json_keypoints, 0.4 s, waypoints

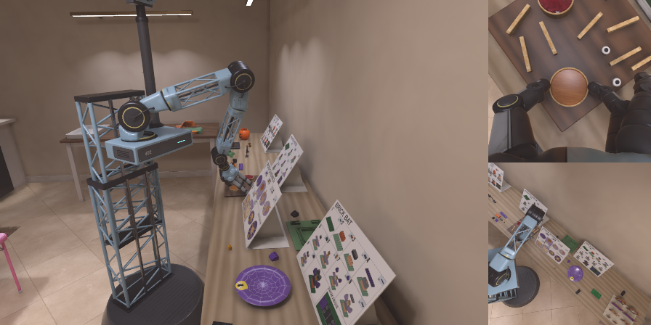R 241 509 44, 3 50 -86, 100 -7 0, 70, tips 0 -49 176, 30 117 163, 0 45 178, -30 117 163. Base. Camera 1153 -839 792, -50 80 -34, 85 53 -2
{"arm": {"points": [236.7, 448.5, 147.8, 195.7, 511.9, 44.2, 285.9, 505.3, 44.0], "thumb": [0.0, -48.7, 176.0], "index": [30.3, 116.7, 163.4], "middle": [0.0, 45.1, 177.9], "ring": [-30.3, 116.7, 163.4]}, "base": [0.0, 0.0, 0.000]}

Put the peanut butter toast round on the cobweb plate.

{"arm": {"points": [237.5, 448.7, 178.0, 203.6, 511.6, 74.4, 279.4, 506.1, 74.1], "thumb": [0.0, -45.0, 175.8], "index": [30.3, 110.9, 167.3], "middle": [0.0, 39.6, 177.3], "ring": [-30.3, 110.9, 167.3]}}
